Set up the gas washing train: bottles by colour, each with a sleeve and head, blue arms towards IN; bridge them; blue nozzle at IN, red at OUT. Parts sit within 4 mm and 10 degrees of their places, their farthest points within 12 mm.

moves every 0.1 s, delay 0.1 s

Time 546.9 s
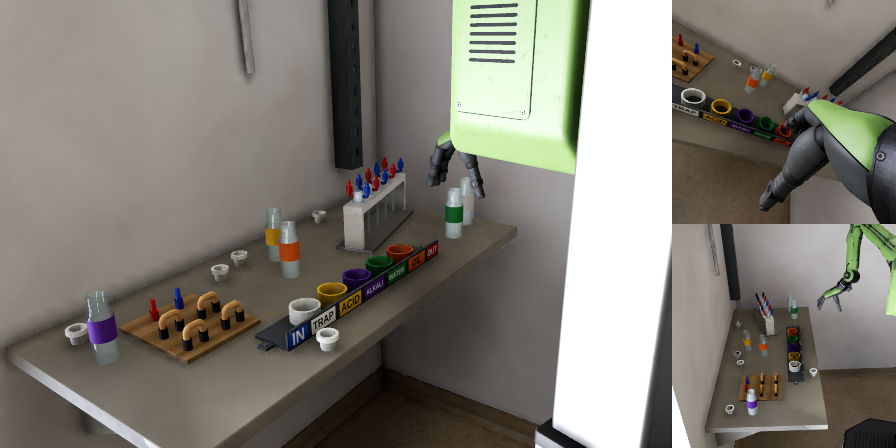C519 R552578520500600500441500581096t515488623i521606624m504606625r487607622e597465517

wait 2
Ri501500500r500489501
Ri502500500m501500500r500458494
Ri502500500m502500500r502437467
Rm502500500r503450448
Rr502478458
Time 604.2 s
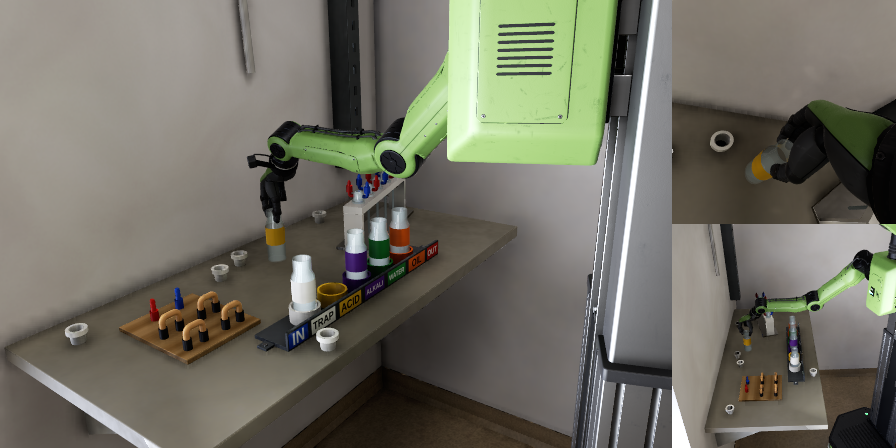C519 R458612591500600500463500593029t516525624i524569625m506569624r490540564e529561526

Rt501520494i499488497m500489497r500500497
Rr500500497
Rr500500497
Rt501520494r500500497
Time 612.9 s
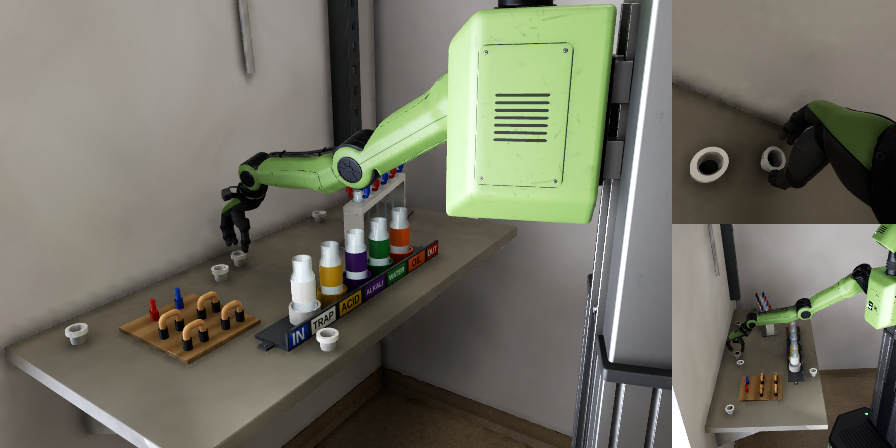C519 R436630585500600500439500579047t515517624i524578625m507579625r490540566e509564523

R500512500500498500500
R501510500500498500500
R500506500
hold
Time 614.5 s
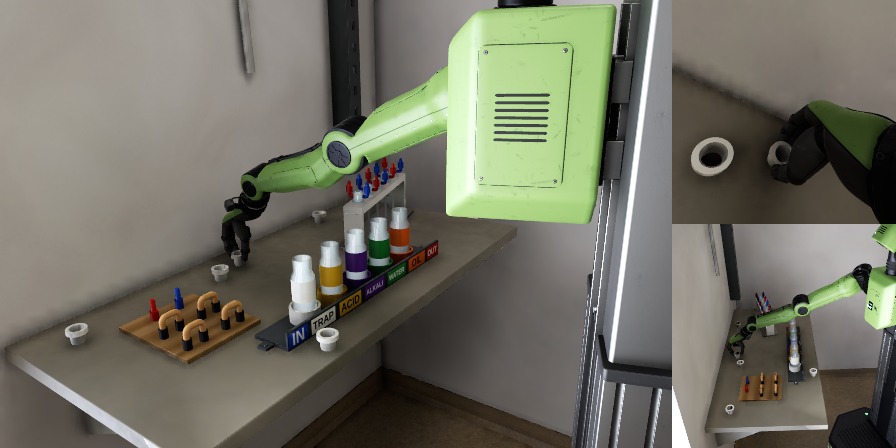C519 R436634585500600500437500578032t515523624i524570625m506571625r490540561e505558524

R500498500
R500489500500502500500i498489498r500501497
R501480500500504500500
R501476499500504500500
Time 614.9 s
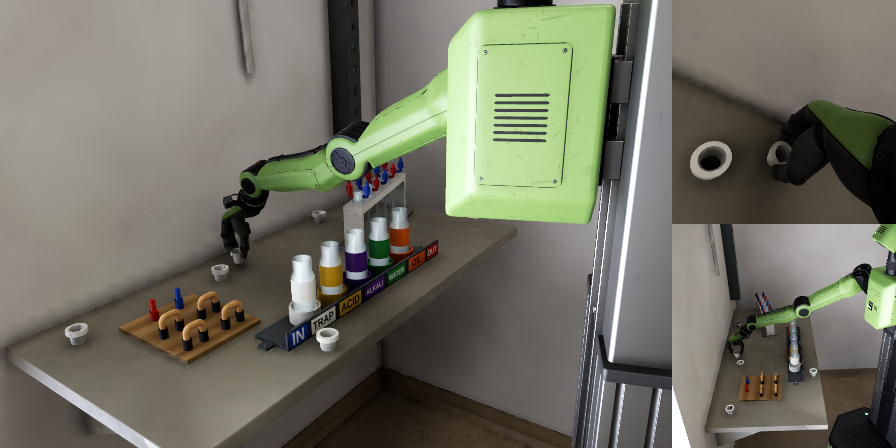C519 R436630585500600500439500580033t515523624i524570625m506571625r490541557e509564524

R500478499r500501499
R500487499500501500500
hold
Rr500501499
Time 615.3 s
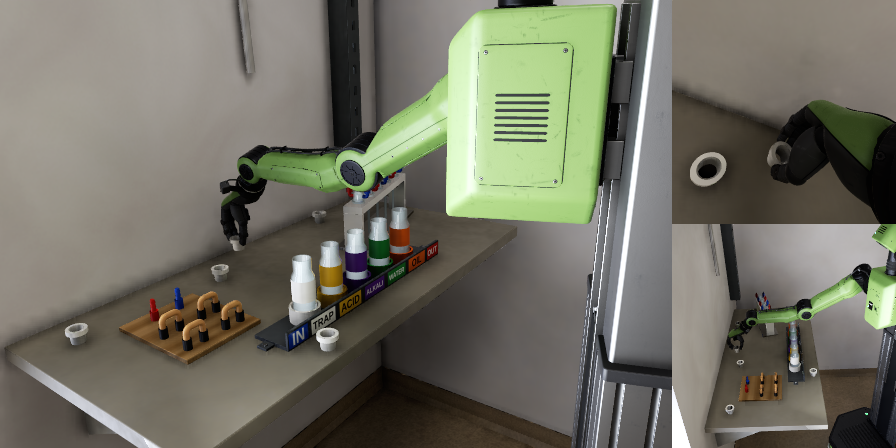C519 R436624585500600500441500581033t515523624i524570625m506571625r490542557e511566524

hold
R499499500
R499494499e500496500
R500486499e500488500
R501480500e501481500
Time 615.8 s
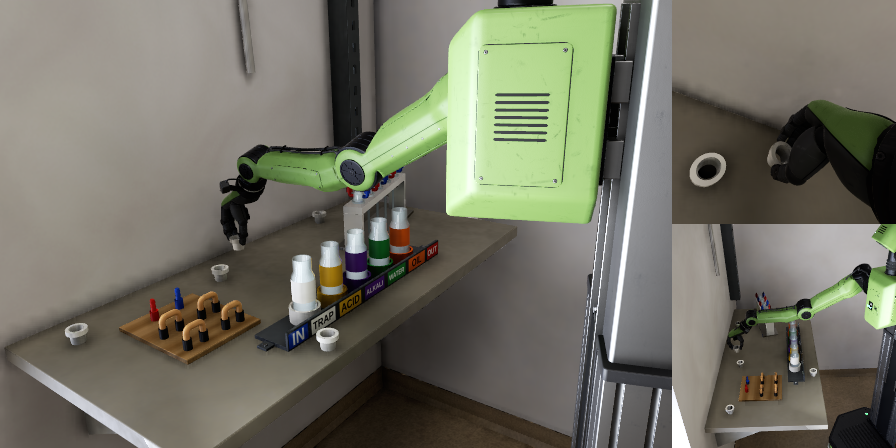C519 R436622585500600500441500581033t515523624i524570625m506571625r490543556e511564524

R501480500e500480500
R500486500e500485500
R500494500e500493500
hold
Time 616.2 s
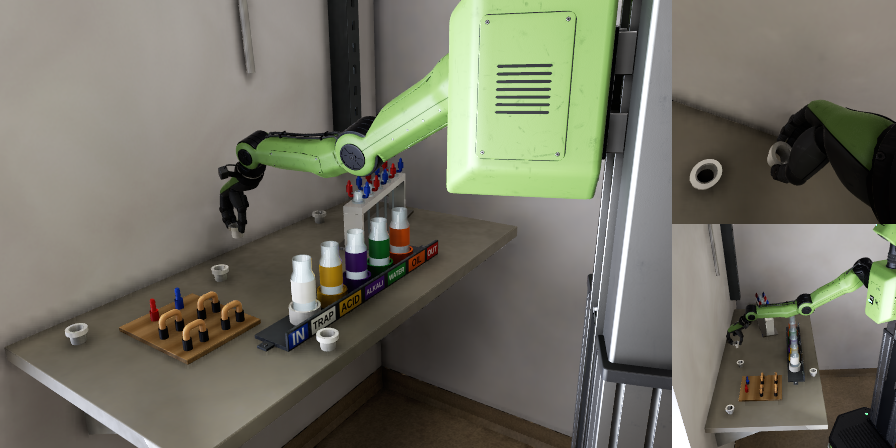C519 R436615585500600500441500581033t515523624i524570625m506571625r490543556e511558524

hold
hold
R500499498
R504497491500501500500
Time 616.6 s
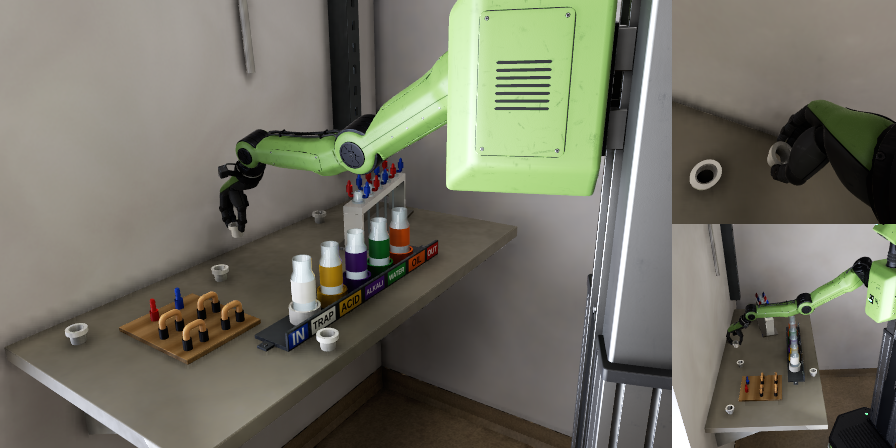C519 R436615585500600500441500581033t515523624i524570625m506571625r490543556e511558524

R508496483
R513494475500501500500
R516492469500501500500
R518491464
